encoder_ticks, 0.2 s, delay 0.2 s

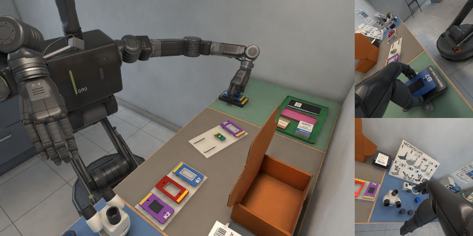R joints 123 46 -80 104 -100 99 -116, 508 -206 1104, 0 0 -100, 99 -17 0, 96, tips 15 -12 123, 21 106 124, 4 106 125, -13 107 122, -28 104 102. L joints 58 77 -46 48 116 -100 -108, 378 615 817, 1 0 -100, -21 98 0, 52, tips 15 -14 125, 24 -80 126, 6 -81 125, -10 -43 56, -22 -42 51. Torso joints 199. Base. Camera 948 -251 1438, -61 51 -61, 65 76 -2
3447,2576,1142,3234,905,3169,733,96,15,-12,123,21,106,124,4,106,125,-13,107,122,-28,104,102,2708,2927,1522,2589,3369,907,814,52,15,-14,125,24,-80,126,6,-81,125,-10,-43,56,-22,-42,51,199,0,0,2048

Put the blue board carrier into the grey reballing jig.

3447,2576,1143,3234,906,3170,733,96,15,-12,123,21,106,124,4,106,125,-13,107,122,-28,104,102,2707,2927,1522,2587,3370,907,812,58,15,-10,125,24,-83,126,6,-83,125,-10,-43,55,-22,-42,51,199,0,0,2048
